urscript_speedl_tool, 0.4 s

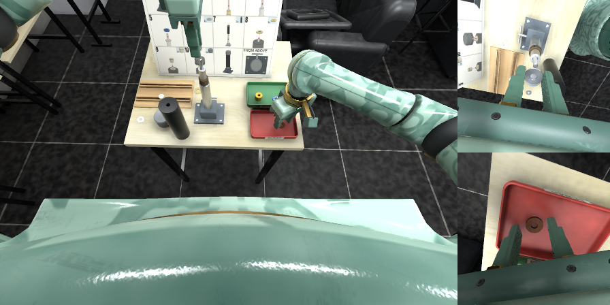R 174 516 307, 0 100 0, -88 0 -47, 37. L -70 282 355, 0 100 0, -2 0 -100, 24. Base. Head 0 69. Camera 1321, 0 93 36, 100 0 0

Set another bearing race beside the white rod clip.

speedl(in_tool([-0.027, 0.022, -0.155, 0.00, 0.00, 0.00]), a=5) # right
rq_move(170) # right
speedl(in_tool([-0.108, -0.046, 0.108, 0.00, 0.00, 0.00]), a=5) # left
rq_move(211) # left
set_base([0.000, 0.000, 0.000])
set_head([0.00, 0.00])
